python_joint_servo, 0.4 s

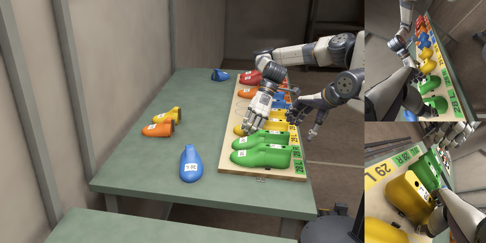R joints 57 59 -65 132 50 -65 7, 471 -163 20, 30 -20 -93, 53 85 -1, 67, tips 15 7 125, 21 90 125, 4 89 125, -12 82 122, -27 84 109. L joints 94 49 -87 127 94 -50 -31, 422 40 115, 36 -10 -93, 22 97 -2, 83, tips 15 2 124, 21 -96 126, 4 -95 126, -12 -96 122, -27 -96 106. Torso joints 633. Base. Camera 1026 752 585, -26 -85 -45, -95 30 -2
right.servo_j([0.995, 1.034, -1.130, 2.306, 0.874, -1.133, 0.117])
right.gripper.move(0.067)
right.move_thumb(0.015, 0.007, 0.125)
right.move_index(0.021, 0.090, 0.125)
right.move_middle(0.004, 0.089, 0.125)
right.move_ring(-0.012, 0.082, 0.122)
right.move_little(-0.027, 0.084, 0.109)
left.servo_j([1.639, 0.851, -1.525, 2.225, 1.639, -0.872, -0.535])
left.gripper.move(0.083)
left.move_thumb(0.015, 0.002, 0.124)
left.move_index(0.021, -0.096, 0.126)
left.move_middle(0.004, -0.095, 0.126)
left.move_ring(-0.012, -0.096, 0.122)
left.move_little(-0.027, -0.096, 0.106)
torso.move(0.633)
base.move(0.000, 0.000, 0.000)

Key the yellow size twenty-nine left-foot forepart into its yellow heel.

right.servo_j([1.105, 1.030, -1.064, 2.301, 1.031, -1.219, 0.083])
right.gripper.move(0.080)
right.move_thumb(0.015, 0.000, 0.124)
right.move_index(0.022, 0.095, 0.125)
right.move_middle(0.004, 0.093, 0.126)
right.move_ring(-0.012, 0.091, 0.122)
right.move_little(-0.028, 0.093, 0.108)
left.servo_j([1.651, 0.783, -1.545, 2.160, 1.499, -0.875, -0.328])
left.move_index(0.021, -0.096, 0.125)
left.move_middle(0.004, -0.095, 0.125)
left.move_ring(-0.012, -0.097, 0.122)
left.move_little(-0.027, -0.097, 0.106)
